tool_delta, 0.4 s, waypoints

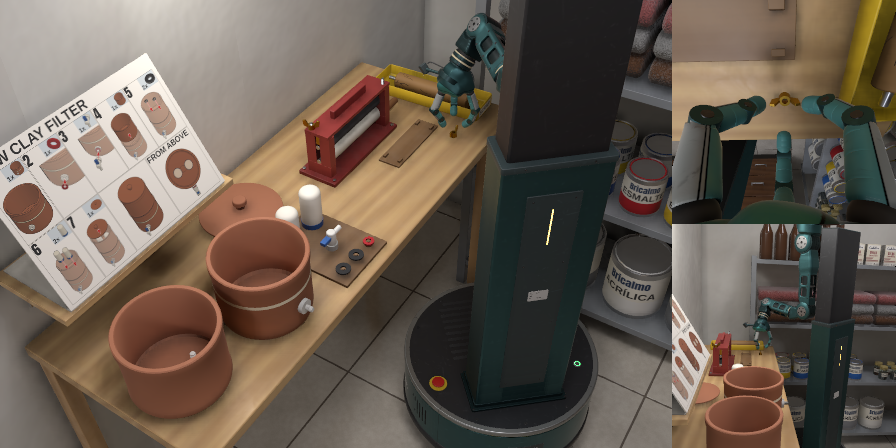R 236 1184 1648, 1 100 1, 91 -1 42, 46, tips 0 -31 153, 27 16 153, -27 16 152. Base. Camera 2021, -4 68 73, 100 6 0

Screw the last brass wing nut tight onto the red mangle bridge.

R500502539501500498489t500506500i494497500m505497500 B500500500
